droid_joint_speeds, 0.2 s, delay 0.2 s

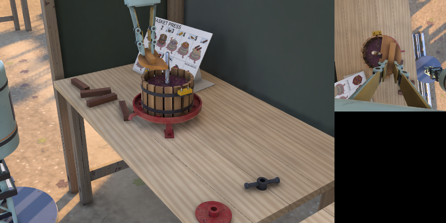R joints 23 26 118 -13 33 -88, 615 -293 1058, 0 -13 -99, -97 25 -4, 21. Torso joints 153. Camera -70 -1513 1531, 47 74 -47, 84 -54 0

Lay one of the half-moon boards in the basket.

[0.03, 0.12, 0.07, -0.19, -0.19, -0.23, 1.00, 0.000]
